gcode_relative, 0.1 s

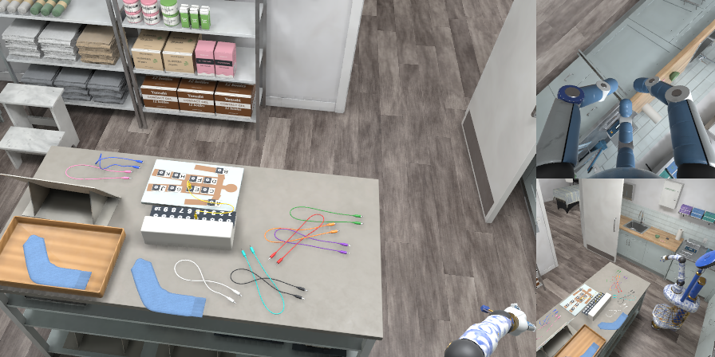R 448 -400 212, 37 -62 -69, 32 -62 72, 24, tips 0 -20 147, 18 10 147, -18 10 147. Base. Camera -318 442 1796, 64 3 -76, 7 -100 1

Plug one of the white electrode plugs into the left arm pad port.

G91 G1 X0.0 Y0.0 Z0.0 A0.0 B0.0 C0.0 S24.4
M100 (base) -0.3 10.0 -1.3
